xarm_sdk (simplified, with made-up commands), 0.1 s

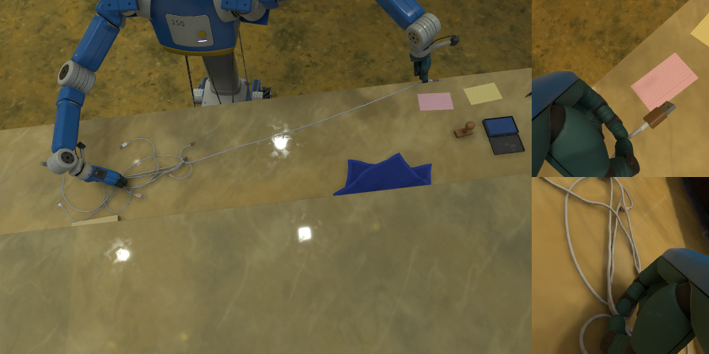R 659 -235 -5, 0 0 -100, 14 99 0, 0, tips 18 35 106, 20 49 107, 6 45 63. L 287 826 183, 58 28 -76, 80 -2 60, 0, tips 18 -36 106, 20 -49 107, 7 -45 63. Base. Camera 1065 407 1226, -36 -7 -93, -9 100 -5
right.set_servo_cartesian([659.3, -234.8, -4.8, 179.9, 0.0, 171.8])
right.set_gripper_position(0)
right.move_thumb(18.1, 35.2, 105.8)
right.move_index(19.6, 48.8, 106.7)
right.move_middle(6.5, 44.8, 62.6)
left.set_servo_cartesian([286.7, 826.1, 183.3, 141.7, -13.4, 99.1])
left.set_gripper_position(0)
left.move_thumb(17.6, -36.0, 106.4)
left.move_index(19.6, -48.8, 107.3)
left.move_middle(6.6, -45.0, 62.9)
base.move(0.0, 0.0, 0.0)

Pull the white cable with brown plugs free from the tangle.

right.set_servo_cartesian([659.3, -235.6, -8.1, 180.0, -0.1, 171.8])
right.move_thumb(19.0, 41.6, 102.1)
right.move_index(21.6, 40.3, 101.5)
right.move_middle(6.5, 44.8, 63.0)
left.set_servo_cartesian([265.4, 868.0, 196.2, 138.7, -17.4, 105.6])
left.set_gripper_position(5)
left.move_thumb(18.5, -45.0, 101.5)
left.move_index(21.5, -40.4, 101.6)
left.move_middle(6.5, -45.1, 62.9)
